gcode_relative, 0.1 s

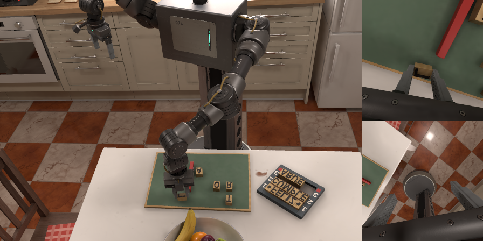R 371 -301 1191, 0 0 -100, -34 -94 0, 110. L 644 176 795, 0 0 -100, -50 86 0, 35. Camera 1389 721 1999, -62 -42 -66, -48 87 -10

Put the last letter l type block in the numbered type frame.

T2 G91 G1 X-1.1 Y1.8 Z6.9 A0.0 B0.0 C-0.5 S29.0
